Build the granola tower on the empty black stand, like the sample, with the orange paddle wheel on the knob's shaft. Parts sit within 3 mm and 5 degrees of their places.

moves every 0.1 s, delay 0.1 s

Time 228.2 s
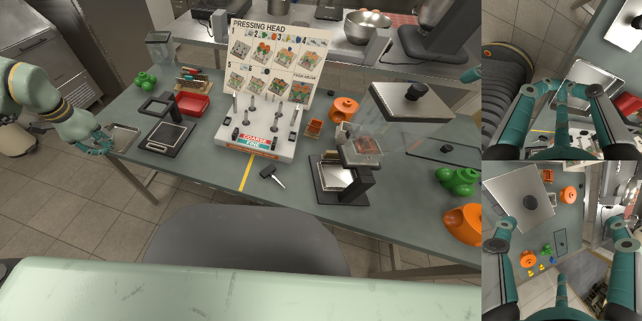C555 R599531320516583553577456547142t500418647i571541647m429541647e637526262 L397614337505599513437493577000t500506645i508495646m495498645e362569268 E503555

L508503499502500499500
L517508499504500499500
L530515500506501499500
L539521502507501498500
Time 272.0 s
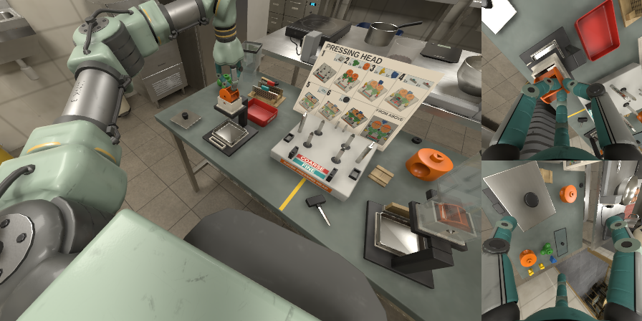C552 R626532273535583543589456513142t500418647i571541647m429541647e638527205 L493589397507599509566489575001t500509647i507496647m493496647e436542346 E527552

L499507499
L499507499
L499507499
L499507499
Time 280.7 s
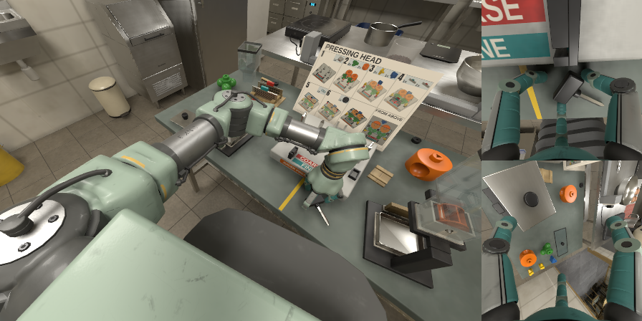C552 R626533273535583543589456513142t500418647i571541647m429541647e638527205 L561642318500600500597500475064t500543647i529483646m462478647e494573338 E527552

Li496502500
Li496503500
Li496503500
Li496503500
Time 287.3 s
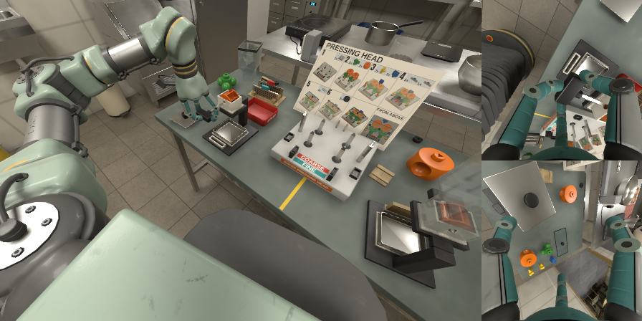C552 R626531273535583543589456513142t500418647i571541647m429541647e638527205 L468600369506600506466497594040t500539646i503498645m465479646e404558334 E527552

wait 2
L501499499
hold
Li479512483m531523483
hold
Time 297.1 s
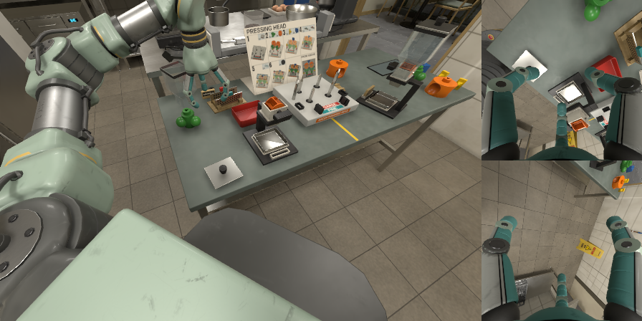C552 R626531273535583543589456513142t500418647i571541647m429541647e642527207 L475586376505600505468497595080t500548646i541476646m458476646e416548338 E527552

B481557456
B482554458
B484551460
B485547463
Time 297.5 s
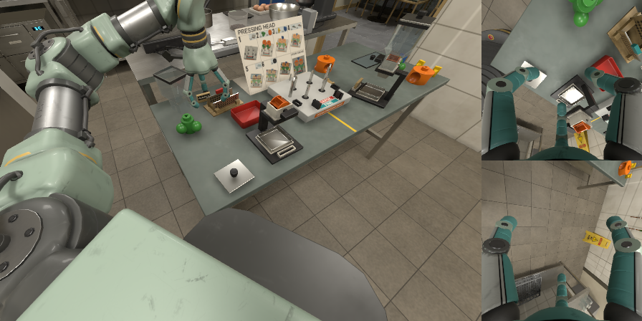C552 R626531273535583543589456513142t500418647i571541647m429541647e642527207 L475586376505600505468497595080t500548646i541476646m458476646e415548338 E527552

B486543467
B486539470
L501498498 B488535473
B489532475
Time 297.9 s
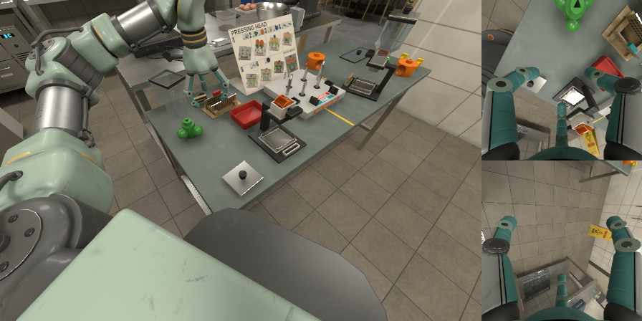C552 R626531273535583543589456513142t500418647i571541647m429541647e641527206 L475586376505600505468497595080t500548646i541476646m458476646e415548338 E527552

B491527479
B492523482
B493518486
B495514489
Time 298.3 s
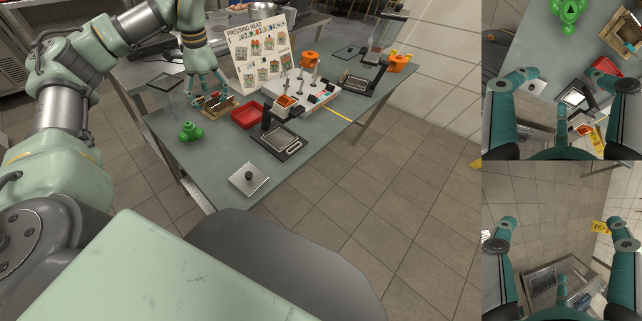C552 R626531273535583543589456513142t500418647i571541647m429541647e640527206 L475586376505600505468497595080t500548646i541476646m458476646e415548339 E527552

B497509493
B498505496
hold
hold
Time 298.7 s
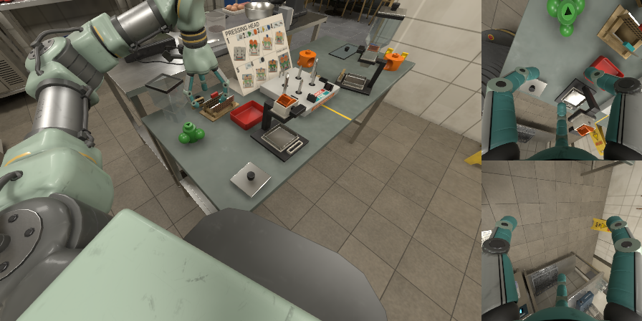C552 R626531273535583543589456513142t500418647i571541647m429541647e639527205 L475586376505600505468497595080t500548646i541476646m458476646e414548339 E527552

hold
hold
hold
L498499500501499500500t500501500i501499500m499500500
L493499505503492500500t500509500i509495500m492495500
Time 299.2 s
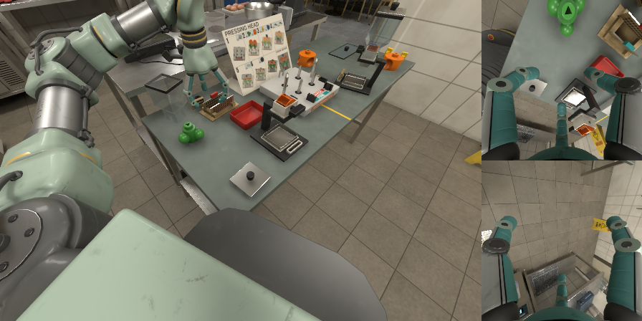C552 R626531273535583543589456513142t500418647i571541647m429541647e638527205 L475585376505600505468497595080t500548646i541476646m458476646e414548339 E527552

L486499512506484500500t500517500i516491500m485491500
L479499519509476500500t500525500i521488500m479488500
L473499524511470500500t500521500i518490500m483490500
L469499529512464500500t500511500
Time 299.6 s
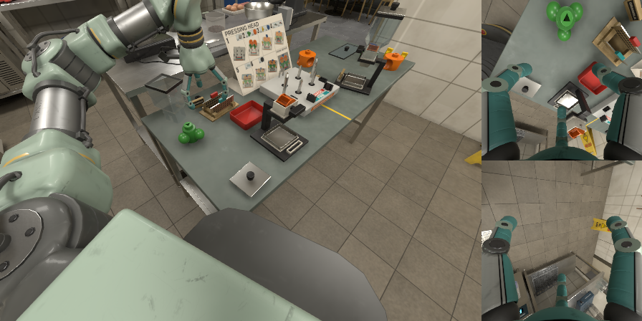C552 R626531273535583543589456513142t500418647i571541647m429541647e638527205 L472586379504599510456492589112t500564647i555468647m445468647e412549338 E527552

L466499532512459499500t500504500
L464499535512456498500e493501496
L463499536511454497500e495497497
L462498537510453497500e501492500
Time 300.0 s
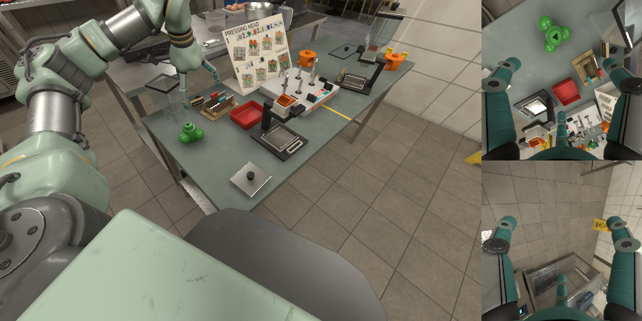C552 R626531273535583543589456513142t500418647i571541647m429541647e638527205 L462586389497597523424483563136t500576647i566462647m435462647e409550337 E527552

L462498537509452498500e504488501
L462499537508452498500e511485505
L463498537507452499500e517481507
L464498537506453500500e525483511
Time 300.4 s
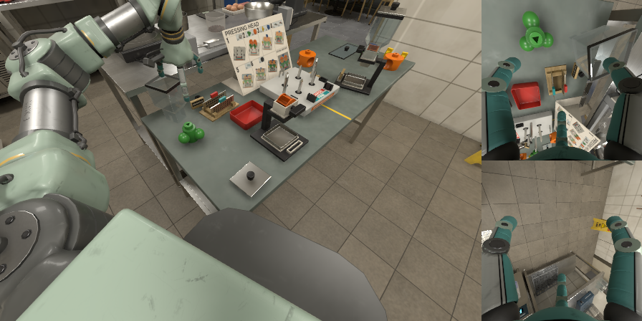C552 R626531273535583543589456513142t500418647i571541647m429541647e638527205 L450586401486595528403482515136t500577647i566462647m435462647e409547336 E527552

L464499536505454501500e533482514
L467500533505457503500e539485516
L470504529504462504500e542489515
L476508521503473503500e534496513
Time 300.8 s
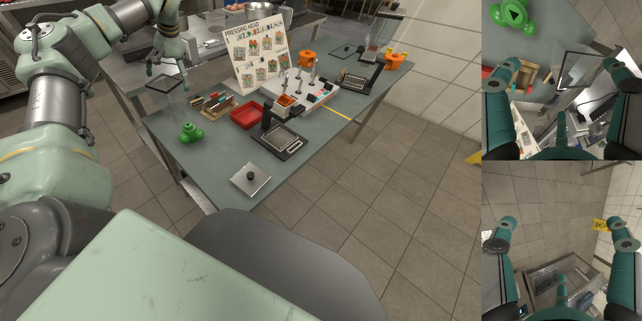C552 R626531273535583543589456513142t500418647i571541647m429541647e638527205 L438586413473594523408482465136t500577647i566462647m435462647e417541340 E527552

L481512514502484502500e523502509
L488510507
hold
hold
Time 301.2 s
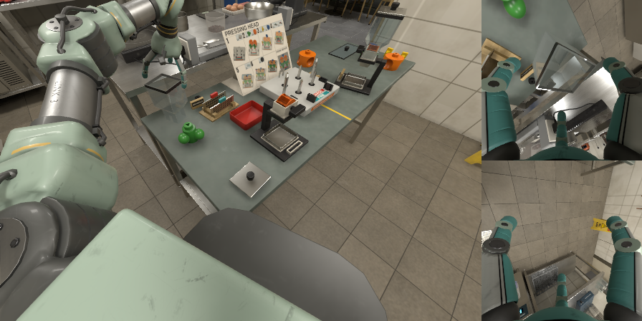C552 R626531273535583543589456513142t500418647i571541647m429541647e638527205 L431589418466592517420480444136t500577647i566462647m435462647e425541343 E527552

hold
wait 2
L500499499
L498503499
L496509500
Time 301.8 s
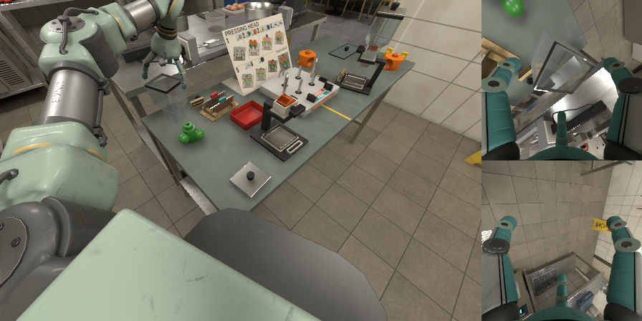C552 R626531273535583543589456513142t500418647i571541647m429541647e638527205 L431590419465592518420481444136t500577647i566462647m435462647e425541343 E527552

L493518502
L490527504
L488531505
L488531505501501500500
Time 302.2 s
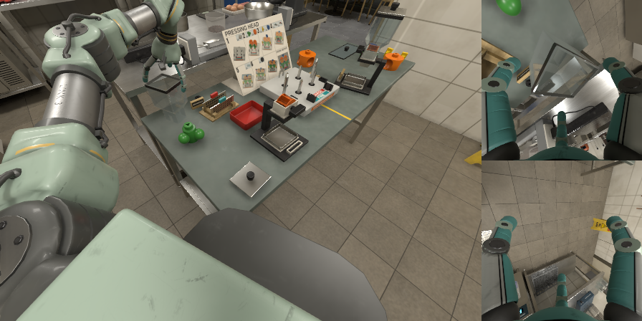C552 R626531273535583543589456513142t500418647i571541647m429541647e638527205 L429595420465592517420480444136t500577647i566462647m435462647e425544343 E527552

L489527503
L492521502
L494514501
L497507500500500500500
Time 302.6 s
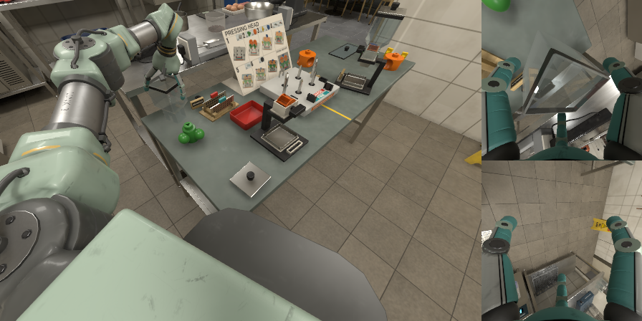C552 R626531273535583543589456513142t500418647i571541647m429541647e638527205 L426604421465592518419481444136t500577647i566462647m435462647e424549343 E527552

L499502499
hold
hold
hold
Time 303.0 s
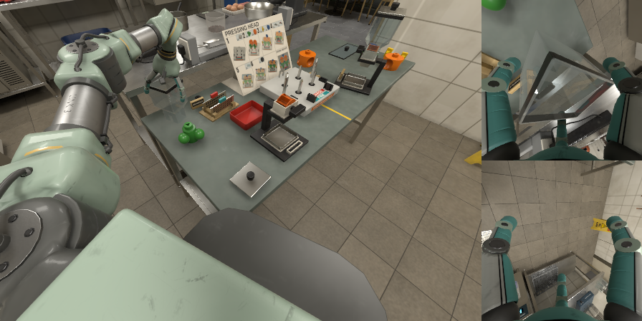C552 R626531273535583543589456513142t500418647i571541647m429541647e638527205 L425606422465592518419481444136t500577647i566462647m435462647e424550344 E527552

hold
hold
L500498498
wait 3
Lt500494500i496502500m504502500
hold
Li496502500m504502500
Lt500498500i496502500m504502500
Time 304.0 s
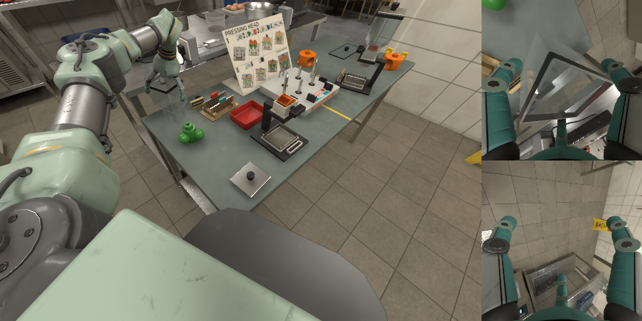C552 R626531273535583543589456513142t500418647i571541647m429541647e638527205 L425606422465592518419481444129t500572647i563464647m438464647e424550343 E527552

Lt500498500m504502500
Li497502500m504502500
Lt500497500i497502500m504503500
Lt500497500i496502500m504503500
Lt500497500i496502500m504503500
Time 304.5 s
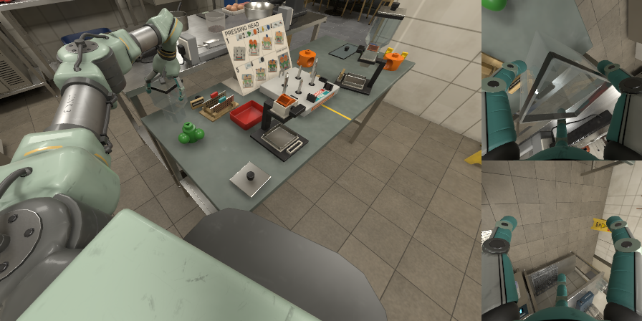C552 R626531273535583543589456513142t500418647i571541647m429541647e638527205 L425606422465592518419481444118t500568647i558466647m443467647e424550343 E527552

Lt500497500i496502500m499500500
Lt500502500i496502500
Lt500496501i495503501m507504501
Lt500487501i483510500m520512500
Lt500476500i472517498m531518498
L500494498t500475500i469518497m532519497
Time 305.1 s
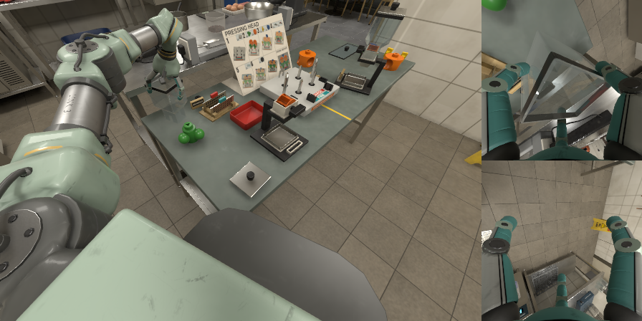C552 R626531273535583543589456513142t500418647i571541647m429541647e638527205 L425606422465592518419481444110t500565647i553469647m446468647e424550343 E527552

L500487498
L500477498
L500466498i471516497m530520497
L500461498
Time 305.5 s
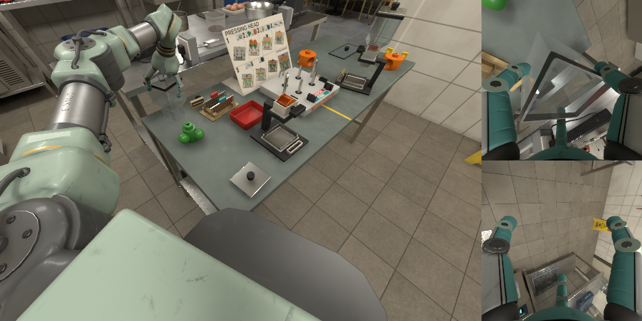C552 R626531273535583542589456513142t500418647i571541647m429541647e638527205 L425603422465592518419481444109t500564647i552470647m447468647e424549343 E527552

L501461498
L501470498
L500481498
hold
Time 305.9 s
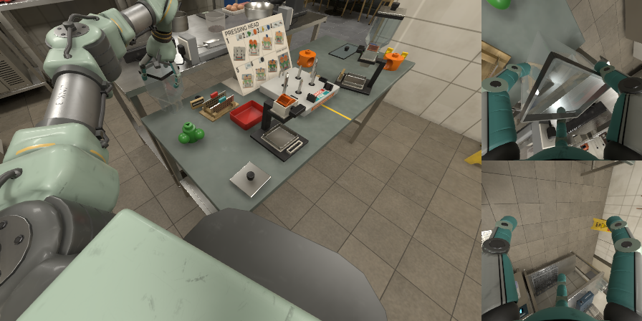C552 R626531273535583543589456513142t500418647i571541647m429541647e638527205 L425592422465592518419481444109t500564647i552470647m447468647e425543343 E527552

hold
hold
Lm530521497
L502496498500501500500
L508488496499505500500
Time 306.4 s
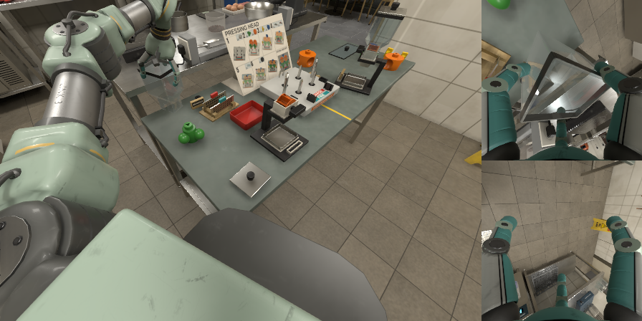C552 R626531273535583543589456513142t500418647i571541647m429541647e638527205 L425591422465592518419481444109t500564647i552470647m447468647e425542343 E527552

L515478493497510499500
L526464489495517498500
L534454486494523497500
L543447484494528496500i470516497m530522497
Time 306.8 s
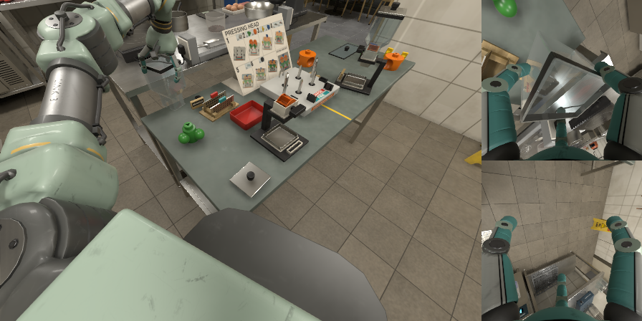C552 R626531273535583542589456513142t500418647i571541647m429541647e638527205 L430585420469593519413480454109t500564647i552470647m446468647e425539342 E527552

L548444482494531496500
L554446480494532496500
L557451479494532496500
L561457478495533496500
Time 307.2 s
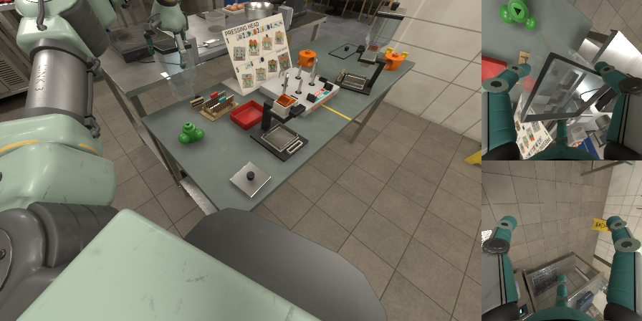C552 R626531273535583543589456513142t500418647i571541647m429541647e638527205 L445569415479596521403482486109t500564647i551469647m446469647e427529341 E527552

L564463477496533496500
L567469476498533496500
L569476475499533496500
L571481474500533496500
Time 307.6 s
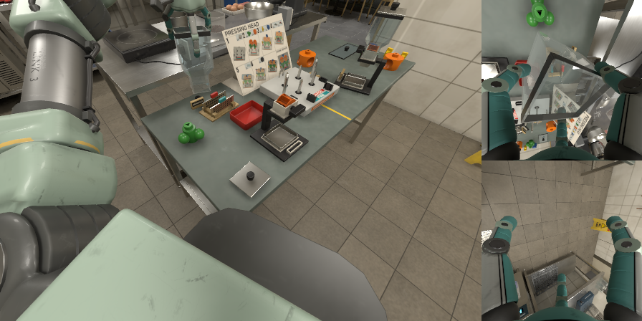C552 R626531273535583543589456513142t500418647i571541647m429541647e638527205 L466558409491597522403486522108t500564647i551469647m446469647e432522340 E527552

L572485474500533496500i472517497m531521496
L572487474501533497500
L572489475502533497500
L572489475503533497500
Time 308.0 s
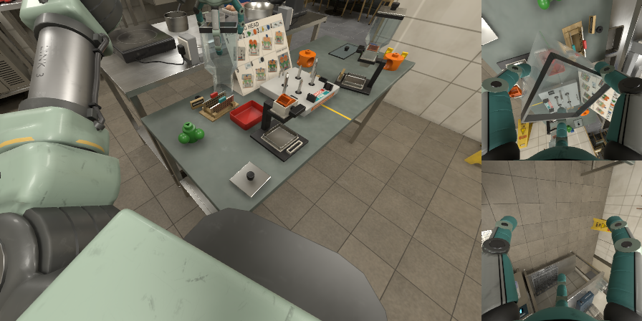C552 R626531273535583543589456513142t500418647i571541647m429541647e638527205 L489553401503597524417489555109t500564647i551469647m446469647e438519340 E527552

L572489475504533496500
L571488474505533496500
L571488474506532497500
L569488475507531497500
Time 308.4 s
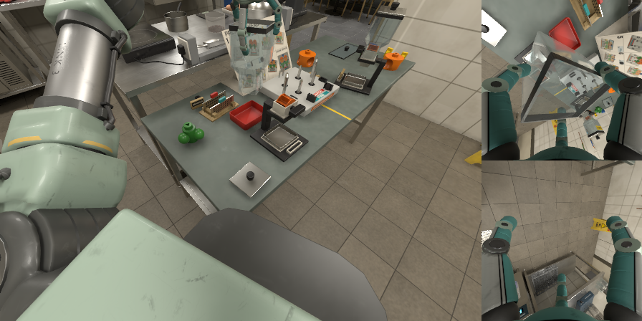C552 R626531273535583543589456513142t500418647i571541647m429541647e638527205 L512550394515596525441488580109t500564647i551469647m446469647e447518341 E527552

L567490476507530497500
L558497480506525497500
L547505483505520498500
L530514489504512498500
